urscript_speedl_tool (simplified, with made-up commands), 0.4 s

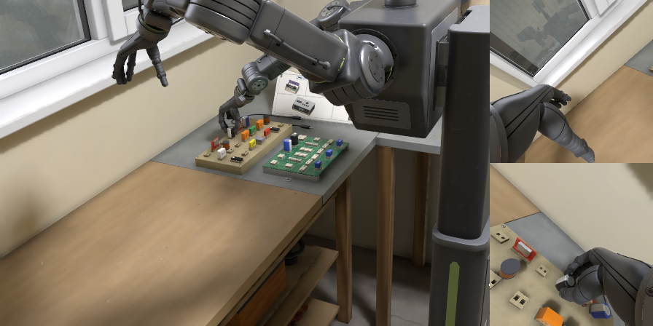R -107 737 1733, 0 100 0, -85 1 52, 19, tips 12 23 105, 21 55 106, 5 55 105, -8 34 55, -18 33 50. L -240 380 1190, 0 100 0, 86 0 -51, 81, tips 13 10 103, 18 -89 104, 3 -90 105, -11 -90 102, -24 -88 86. Base. Camera 796, -4 44 90, 100 9 0

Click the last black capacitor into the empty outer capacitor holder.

right: speedl(in_tool([0.001, 0.002, -0.017, 0.00, 0.00, 0.00]), a=5)
right: rq_move(247)
right: set_thumb([0.001, 0.012, -0.002])
right: set_index([-0.001, -0.004, -0.001])
right: set_middle([0.000, -0.007, -0.002])
right: set_ring([0.000, 0.000, -0.008])
right: set_little([0.002, 0.000, -0.006])
left: speedl(in_tool([0.000, 0.000, 0.000, 0.00, 0.00, 0.00]), a=5)
left: rq_move(0)
left: set_thumb([0.000, 0.000, 0.000])
left: set_index([0.000, 0.000, 0.000])
left: set_middle([0.000, 0.000, 0.000])
left: set_ring([0.000, 0.000, 0.000])
left: set_little([0.000, 0.000, 0.000])
set_base([0.000, 0.000, 0.000])
